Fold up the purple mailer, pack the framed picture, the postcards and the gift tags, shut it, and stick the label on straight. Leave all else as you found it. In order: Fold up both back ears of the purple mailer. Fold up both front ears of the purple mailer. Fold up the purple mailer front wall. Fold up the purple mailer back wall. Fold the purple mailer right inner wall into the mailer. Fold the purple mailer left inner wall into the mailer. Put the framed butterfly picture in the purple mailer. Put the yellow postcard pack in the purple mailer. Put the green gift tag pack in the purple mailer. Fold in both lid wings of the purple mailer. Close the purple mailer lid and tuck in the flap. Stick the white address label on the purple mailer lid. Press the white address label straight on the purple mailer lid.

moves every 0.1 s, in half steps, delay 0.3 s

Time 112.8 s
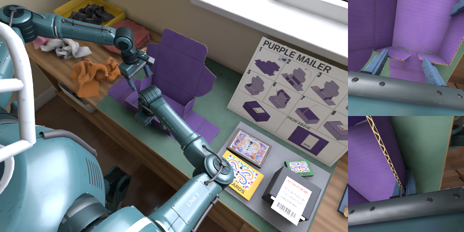C558 R467687357484598514438501421003e519636289 L459671394510599496437503423077e383592390

R504502502496504500519 L493536495
R504500502 L494534499
L494534499
hold
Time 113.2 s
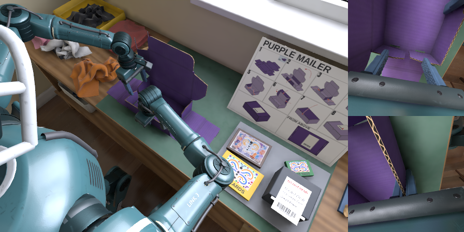C558 R467687357484598514438501421003e520636289 L456672390507600496438501421075e382592390

hold
hold
R500498504
R498474504
R497444506500498500500
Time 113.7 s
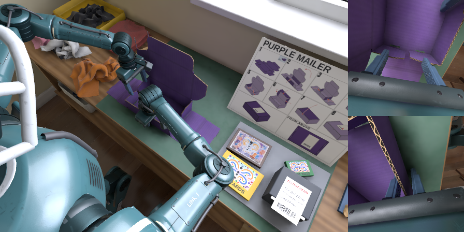C558 R468687357484598513437500422022e520636289 L456673390507600496438501421074e382592390

R497414506500496500500
R504400502500492500500
R529424489499474494500
R558462476497454488500
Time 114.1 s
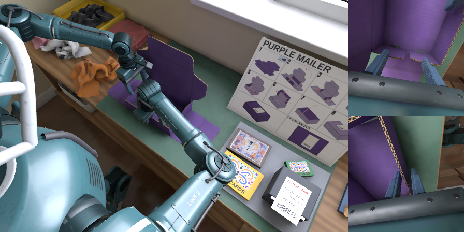C558 R467678358484598513438501422022e520634290 L456673390507600496438501421074e382592390

R575486468497444486500
R583496463497442486500
R585498463499440486500
R585498465499440486478
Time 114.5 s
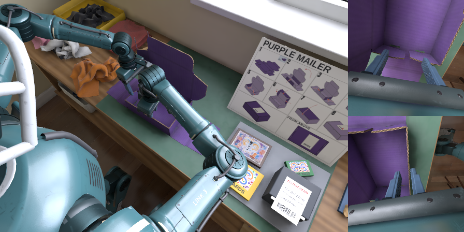C558 R475664354487599510458503410022e525625291 L456673390507600496438501421074e382592390

R587500467497438488500
R591504470497438490500
R592508474497438492500
R590510476499438494500
